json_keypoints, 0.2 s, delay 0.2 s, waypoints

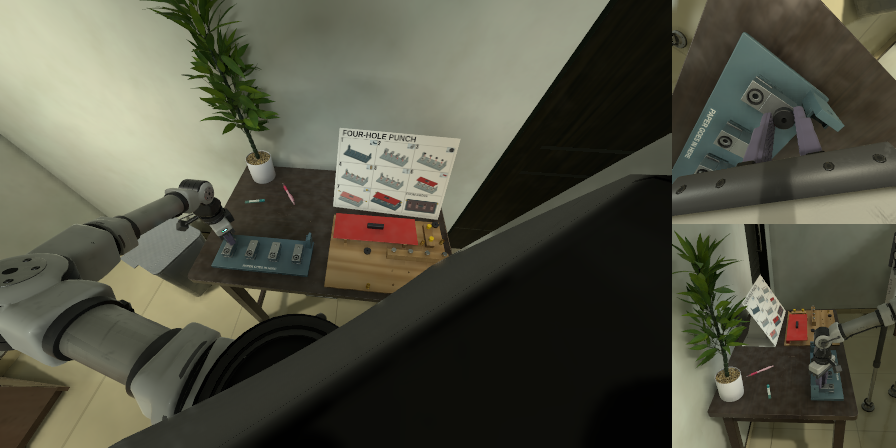R 782 89 57, 0 0 -100, 96 27 0, 25. Camera 236 -35 702, 53 -28 -80, -47 -88 0
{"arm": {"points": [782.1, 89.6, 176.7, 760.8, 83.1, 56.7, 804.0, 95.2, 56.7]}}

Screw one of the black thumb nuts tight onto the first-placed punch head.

{"arm": {"points": [781.8, 88.8, 177.3, 767.0, 97.3, 57.3, 797.6, 80.5, 57.4]}}
